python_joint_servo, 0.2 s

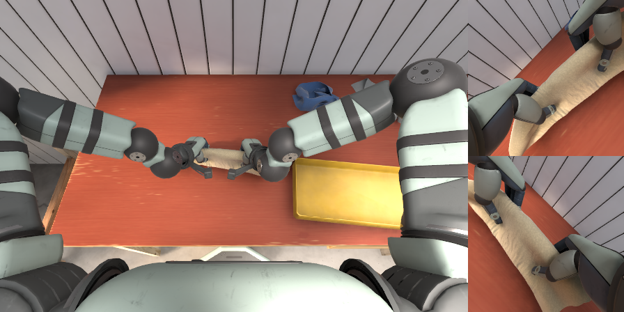R joints 100 18 53 122 43 50 -1, 433 -26 901, 4 21 -98, 99 10 6, 9, tips 13 23 106, 18 46 107, 3 42 106, -10 46 102. L joints 104 33 43 126 22 47 -27, 438 87 902, 3 -21 -98, -98 16 -6, 0, tips 14 -34 102, 17 -47 105, 4 -44 103, -10 -47 101. Torso joints 800. Base. Head 0 62. Camera 120 1 1513, 47 0 -88, 0 -100 0
right.servo_j([1.743, 0.317, 0.918, 2.127, 0.745, 0.867, -0.018])
right.gripper.move(0.009)
right.move_thumb(0.013, 0.023, 0.106)
right.move_index(0.018, 0.046, 0.107)
right.move_middle(0.003, 0.042, 0.106)
right.move_ring(-0.010, 0.046, 0.102)
left.servo_j([1.813, 0.574, 0.746, 2.198, 0.383, 0.812, -0.465])
left.gripper.move(0.000)
left.move_thumb(0.014, -0.034, 0.102)
left.move_index(0.017, -0.047, 0.105)
left.move_middle(0.004, -0.044, 0.103)
left.move_ring(-0.010, -0.047, 0.101)
torso.move(0.800)
base.move(0.000, 0.000, 0.000)
head.move(0.001, 1.082)

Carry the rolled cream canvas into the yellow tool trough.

right.servo_j([1.753, 0.318, 0.926, 2.129, 0.758, 0.847, -0.008])
right.gripper.move(0.000)
right.move_thumb(0.013, 0.039, 0.101)
right.move_index(0.017, 0.035, 0.103)
right.move_middle(0.004, 0.038, 0.104)
right.move_ring(-0.010, 0.045, 0.102)
left.servo_j([1.824, 0.579, 0.747, 2.198, 0.389, 0.788, -0.467])
left.move_thumb(0.016, -0.056, 0.091)
left.move_index(0.016, -0.031, 0.098)
left.move_middle(0.004, -0.038, 0.101)
left.move_ring(-0.010, -0.045, 0.100)
head.move(0.004, 1.080)
